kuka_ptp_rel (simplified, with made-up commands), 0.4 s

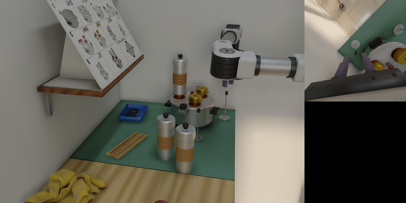R joints -21 91 83 113 87 96 113, 614 -262 175, 1 0 -100, 42 91 0, 40. Torso joints 669. Base. Camera 466 1092 633, 33 -86 -38, -94 -35 -1

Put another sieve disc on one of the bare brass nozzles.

PTP_REL {A1 -0.04, A2 -0.69, A3 1.08, A4 0.16, A5 1.02, A6 -0.72, A7 -0.01}
GRIP(40.8)
